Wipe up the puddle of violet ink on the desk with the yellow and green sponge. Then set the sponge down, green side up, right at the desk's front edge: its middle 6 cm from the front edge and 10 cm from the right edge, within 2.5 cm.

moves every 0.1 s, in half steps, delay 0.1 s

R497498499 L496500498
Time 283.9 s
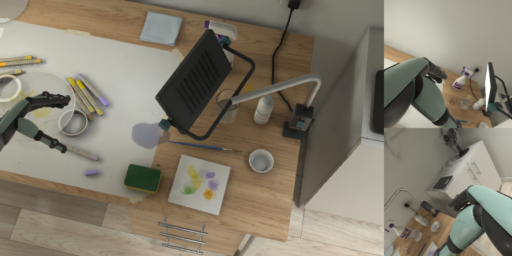C565 R538757274470536588595515526096t515488623i521606624m504606625r487607622e524788160 L437730360585552502508492401096t515512623i521394624m504394625r487393622e349768351

L503512501501502502500t500497501i500503501m500504500r500504500
L512532507503504505500t500496501i500505501m500505500r500505500
L519554514507506507500t500495501m500505500r500505500
L525568515510508510500t500496501i500505500m500505500r500505500
L527578515513512515500t500495500i500504500m500505500r500505500
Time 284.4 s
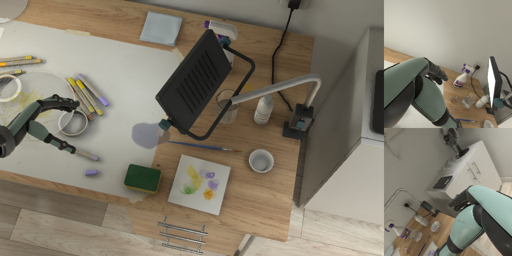C565 R538757274470536588595515526096t515488623i521606624m504606625r487607622e524788160 L440739362583556501505495400093t515507624i521400625m504399625r488398622e349773350

R498498497 L530586516515514519500t500493501i500503501m500502500
L532592515515514519500t500480502i500510502m500505501e486520483
L530594511516514520500t499500500i500501500m500501500e483510485
L526594509516514520500t500494500i500504500m500503500e487508487
L522594504515516519500t501487499i500507500m500505499e488504489
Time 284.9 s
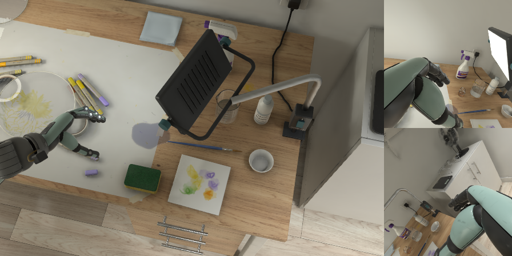C565 R538757274470536588595515526096t515488623i521606624m504606625r487607622e524788160 L450767367570572500489510401077t515497626i521407626m504404626r488403622e345786342

L518596495514514517500t500504500i500498500m500500499
L513598487513512515500t500510499i500495499m500498500
L511596480510508510500
L511596478e500524483
L515592480e511528488
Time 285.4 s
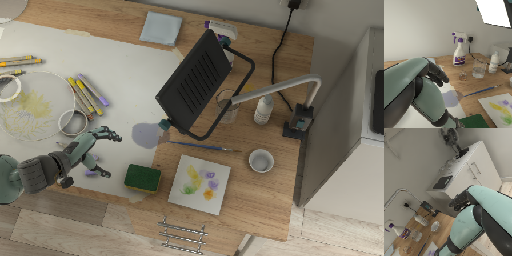C565 R538757274470536588595515526096t515488623i521606624m504606625r487607622e524788160 L455795364561579501479518404083t515502625i521404625m504404625r488403622e341793334

L523582484e525532495
L529568490
L530552494500502500500
L521534498
L506512498
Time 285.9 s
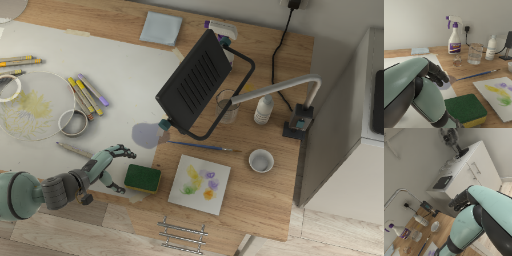C565 R538757274470536588595515526096t515488623i521606624m504606625r487607622e524788160 L462813362561580501478518404084t515503625i521404625m504404625r488403622e346801331

hold
hold
hold
hold
L496498501
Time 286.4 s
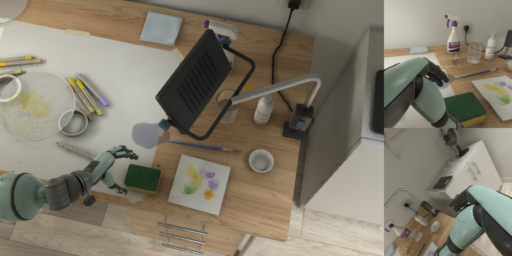C565 R538757274470536588595515526096t515488623i521606624m504606625r487607622e524788160 L463813361561580501478518404084t515503625i521404625m504404625r488403622e346801331

L493496500
hold
hold
L499502498
L507512500
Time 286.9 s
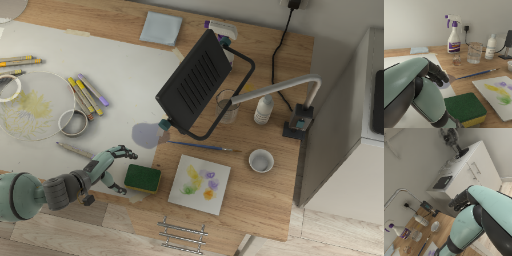C565 R538757274470536588595515526096t515488623i521606624m504606625r487607622e524788160 L462813361561580501478518404084t515503625i521404625m504404625r488403622e346801331

L516522499500498500500
L523530499
L526534499e544526504
L523530499
L518526498t500499500i500502500m500502500r500502500
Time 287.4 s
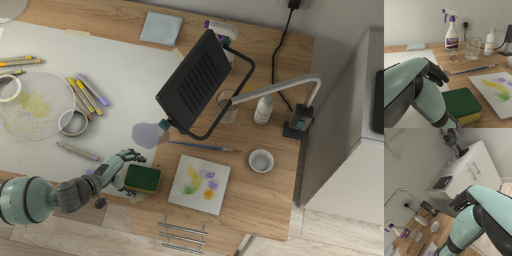C565 R538757274470536588595515526096t515488623i521606624m504606625r487607622e524788160 L469821362561580501479517404084t515503625i521404625m504404625r488403622e352807330

L513522498t500496500i500505500m500505500r500505500
L511516498t500493500i500508500m500509500r500508500
L504508499t500490500i500510500m500510500r500510500
L500502500t500490500i500511500m500511500r500511500
Lt500491500i500505500m500505500r500505500
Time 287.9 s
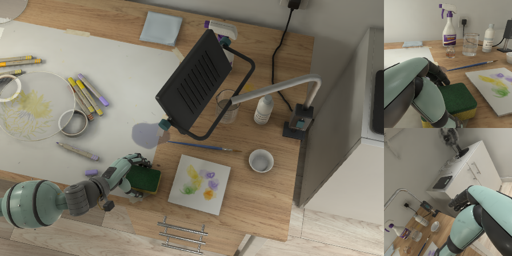C565 R538757274470536588595515526096t515488623i521606624m504606625r487607622e524788160 L472825362561580501479517404063t515493625i521415625m504415625r488414622e355809328

Lt500497500i500505500m500504500r500505500
Lt500497500
hold
hold
Lt500496500
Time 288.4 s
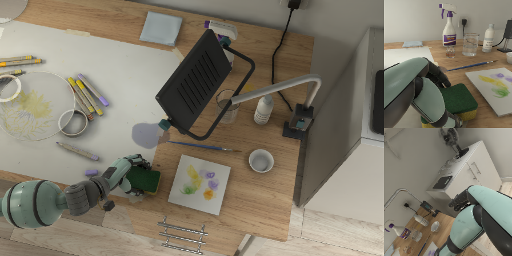C565 R538757274470536588595515526096t515488623i521606624m504606625r487607622e524788160 L472825362561580501479517404058t515491625i521418625m504418625r488418622e355810328

hold
Lt499500500i500501500
L497496499t500495500i500504500m500502500r500505500
L497486507t500489499i500507499m500504499r500506500
L497474517t501485498i500509499m500505499
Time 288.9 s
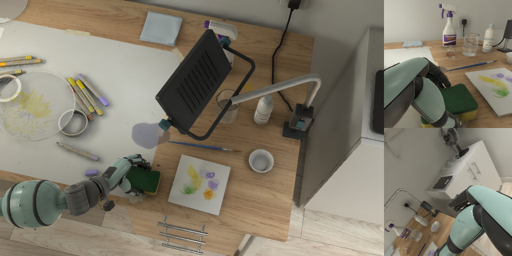C565 R538757274470536588595515526096t515488623i521606624m504606625r487607622e524788160 L472824362561580501479517404054t515489625i521420625m504420625r488421622e355809329

L500470532t500485498i500508499m500505499r500505500
L502474545i500507500m500505500r500506500
L503484558t499493500i500505500m500505500r500506500e525478534
L505492567t499496500i500503500r500506500e527480532
L504500565r500506499e528486527
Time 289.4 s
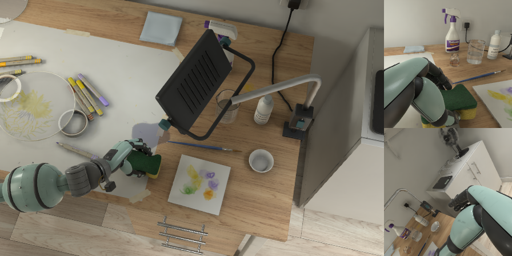C565 R538757274470536588595515526096t515488623i521606624m504606625r487607622e524788160 L473819376561580501479517404044t516484624i521426625m504424625r487426622e357803337

L501506558t499496500
L501510548t499496500
L499514534t499496500i500501500
L498508518t500496499
hold
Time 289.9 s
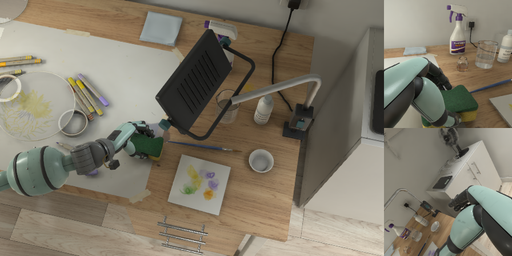C565 R538757274470536588595515526096t515488623i521606624m504606625r487607622e524788160 L474821388561579501479517404047t516487625i521425625m504425625r487428622e359801339

hold
Lt499495500m500501500
Li500501500
Lt499495500
L498506501
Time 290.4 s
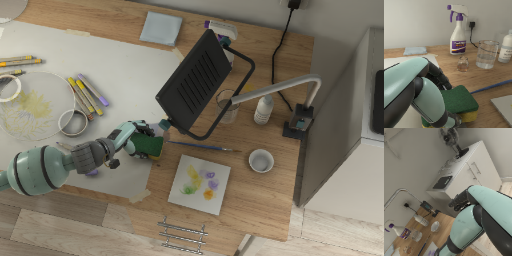C565 R538757274470536588595515526096t515488623i521606624m504606625r487607622e524788160 L474821388561579501479517404049t516489625i521425625m504425625r487428622e359801339

L499518506
L501520516
L503514529
L506508537
L506504544501498502500
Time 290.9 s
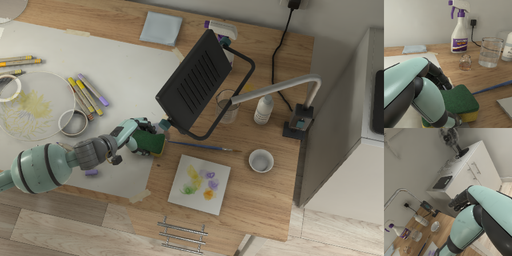C565 R538757274470536588595515526096t515488623i521606624m504606625r487607622e524788160 L476825394561579501479517404049t516489625i521425626m504425625r487429621e362801340

L506500547
L508500548
L503500547
L493500546
L479500536
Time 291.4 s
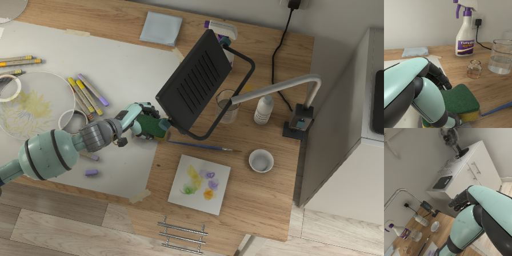C565 R538757274470536588595515526096t515488623i521606624m504606625r487607622e524788160 L477825407560580501479517404049t516489625i521425626m504425625r487429621e367798344

L462500519e491484508
L456502496
L463500474
L473502458
L481502450
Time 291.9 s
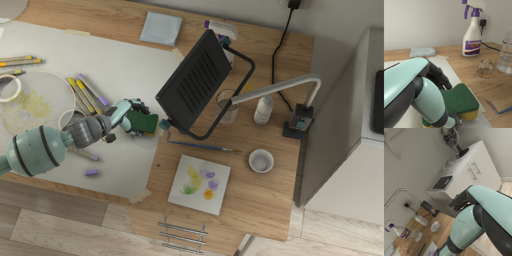C565 R538757274470536588595515526096t515488623i521606624m504606625r487607622e524788160 L469825405560580502479518404049t516489625i521424626m504425625r487428622e358795343

L488502447
L490502446
L501502463
L520502491
L536500510
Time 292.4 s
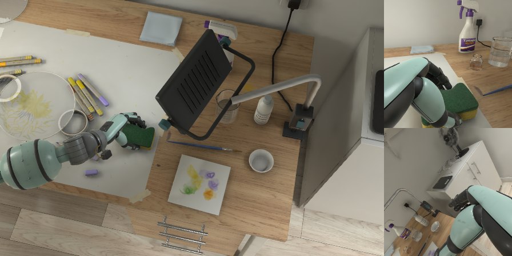C565 R538757274470536588595515526096t515488623i521606624m504606625r487607622e524788160 L469825396560580502479518404049t516488625i521424626m504425625r487428622e356798340

L538500520
L532500519
L528500512e552508513
L524500507
L519500506
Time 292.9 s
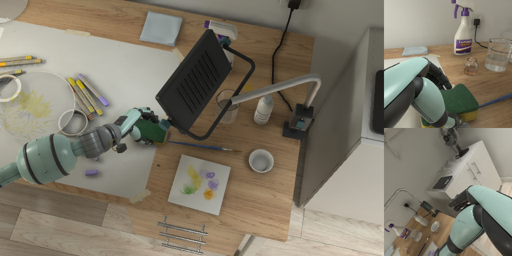C565 R538757274470536588595515526096t515488623i521606624m504606625r487607622e524788160 L478825401560580501479517404049t516489625i521424626m504425625r487429621e366800343

L512500504
L504500499
hold
hold
L494484499
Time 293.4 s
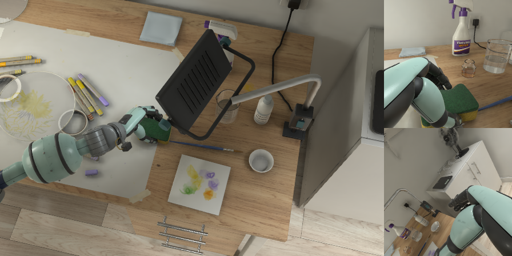C565 R538757274470536588595515526096t515488623i521606624m504606625r487607622e524788160 L480825401560580501479517404049t516489625i521424626m504425625r487429621e368800343

L496470498
L510466486
L527468472
L544474458
L555480450
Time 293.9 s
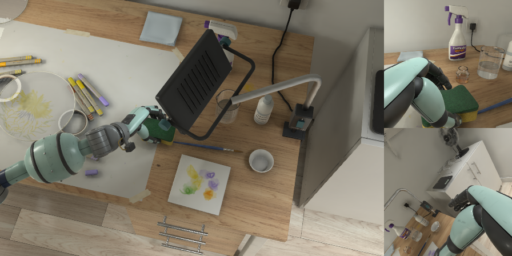C565 R538757274470536588595515526096t515488623i521606624m504606625r487607622e524788160 L486818396560580501479517404049t516489625i521424626m504425625r487429622e373801344

L564484442e579526492
L570486435e586524487
L572490431e590526480
L575492429e594524475
L577496428e595522469
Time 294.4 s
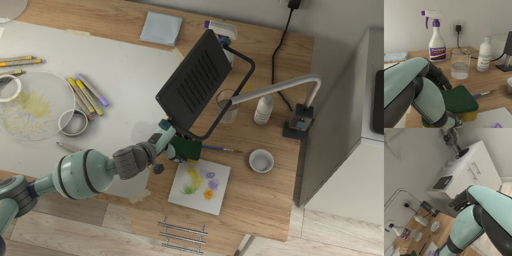C565 R538757274470536588595515526096t515488623i521606624m504606625r487607622e524788160 L506816379560580501479517404049t516489625i521424626m504425625r487429622e393808340

L577496428502502499500e596516466
L575498429e592512464
L575498429e591506462
L575496429e591500460
L574496430e588496459
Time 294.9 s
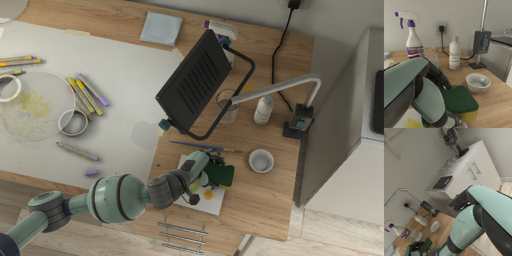C565 R538757274470536588595515526096t515488623i521606624m504606625r487607622e524788160 L526816361560580501479518404049t516489625i521424626m504425625r487429622e411811333

L569500434e581492459
L563504440e573490458
L554512448e561490461
L544520455e547486477
L532526469e534482494
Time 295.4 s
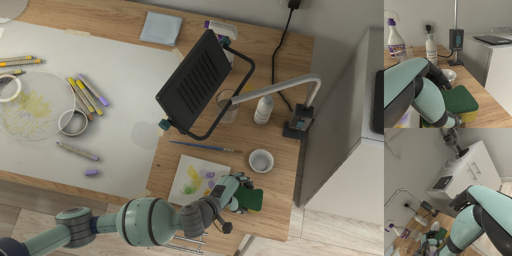C565 R538757274470536588595515526096t515488623i521606624m504606625r487607622e524788160 L546819344560580501479517404049t516489625i521424626m504425625r487429622e431810321

L521528481e524486493
L509526489e517494489
L502520492e512498489
L498512497
hold
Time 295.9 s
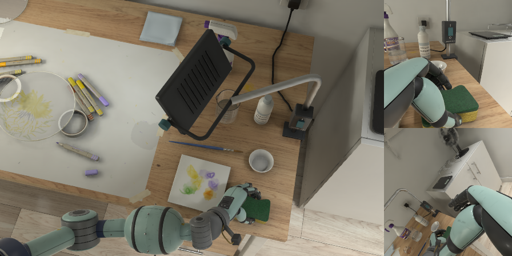C565 R538757274470536588595515526096t515488623i521606624m504606625r487607622e524788160 L550825341560580501479517404049t516489625i521424626m504425625r487429622e433810320

hold
hold
Lt499496500i499500500m500499500r501500500
Lt499502500i500493500m500492500r500491501
Lt499508500i500486500m500485500r500483501
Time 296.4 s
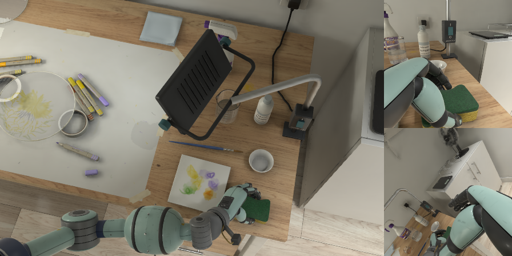C565 R538757274470536588595515526096t515488623i521606624m504606625r487607622e524788160 L550825341560580501479517404053t516490625i521422626m504423625r487426622e433810320

Lt499509500i500485500m500485500r500481500
Lt500508500i500489500r500485499
Lt500504500i500495500m500495500r500493499
hold
Lr500501500
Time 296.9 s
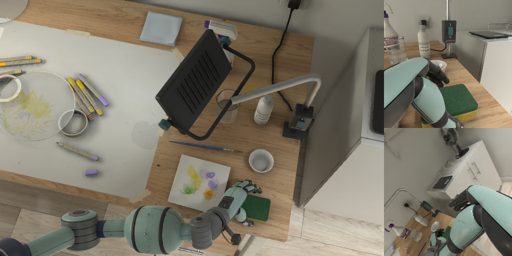C565 R538757274470536588595515526096t515488623i521606624m504606625r487607622e524788160 L550825342560580501479517404077t515500625i521407626m504407626r487406622e433810320

L494490499t500504500i500496500m500495500r500496500
L492474498t500508500i500492500m500492500r500492500
L487458499t500510499i500491499m500489500r500490500
L482448498t500509498i500492498m500491499r500492500
L471442493m500494500r500494500
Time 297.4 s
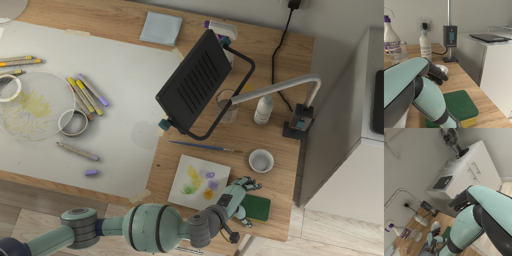C565 R538757274470536588595515526096t515488623i521606624m504606625r487607622e524788160 L547817341560580501479517404096t515509624i521399626m504396626r487396622e432809322

L457442486
L443450481m500499500e482500517
L435462476e474506515
L435474476500500500500e472510509
L444482478e477508506
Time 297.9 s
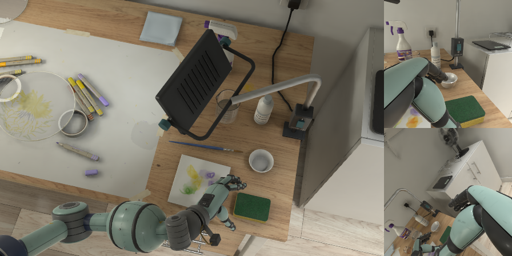C565 R538757274470536588595515526096t515488623i521606624m504606625r487607622e524788160 L532805336561579501479518404096t515512623i521398625m504394625r487393622e425811326

L461488485
L483494492
hold
hold
hold
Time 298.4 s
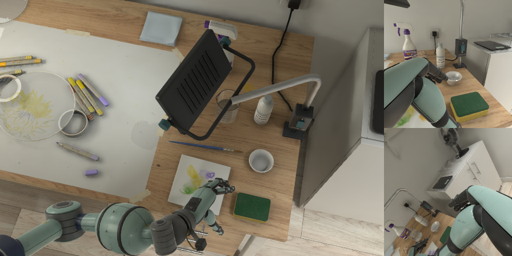C565 R538757274470536588595515526096t515488623i521606624m504606625r487607622e524788160 L528804335560580501479517404096t515512623i521398625m504394625r487393622e422812326

hold
hold
L499496498
hold
hold
